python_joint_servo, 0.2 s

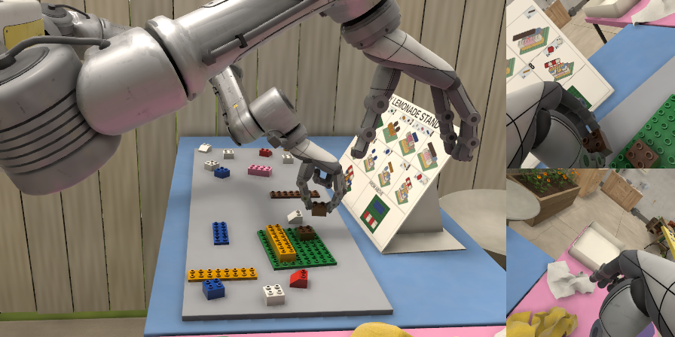R joints 62 73 -31 82 -107 81 -161, 690 -400 350, 0 0 -100, 100 0 0, 104, tips 9 -10 133, 25 112 135, 7 113 135, -11 113 131. L joints 73 40 -88 103 38 -64 87, 688 40 80, 0 -1 -100, -99 14 0, 26, tips 15 -30 134, 26 -72 135, 7 -72 135, -11 -44 62. Torso joints 695. Base. Camera 447 -998 538, 9 94 -34, 100 -8 2
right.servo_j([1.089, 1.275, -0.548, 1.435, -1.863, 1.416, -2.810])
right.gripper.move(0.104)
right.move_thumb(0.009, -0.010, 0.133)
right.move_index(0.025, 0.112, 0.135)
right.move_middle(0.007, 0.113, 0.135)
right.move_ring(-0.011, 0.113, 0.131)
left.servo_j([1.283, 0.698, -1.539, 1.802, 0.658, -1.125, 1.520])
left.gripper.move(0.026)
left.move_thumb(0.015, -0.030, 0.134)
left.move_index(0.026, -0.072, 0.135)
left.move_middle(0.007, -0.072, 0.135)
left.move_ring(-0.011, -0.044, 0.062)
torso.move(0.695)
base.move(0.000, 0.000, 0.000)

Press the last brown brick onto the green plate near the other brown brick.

left.servo_j([1.320, 0.556, -1.534, 1.767, 0.671, -1.304, 1.680])
left.gripper.move(0.011)
left.move_thumb(0.018, -0.062, 0.121)
left.move_index(0.024, -0.055, 0.129)
left.move_middle(0.006, -0.055, 0.128)
left.move_ring(-0.011, -0.045, 0.061)
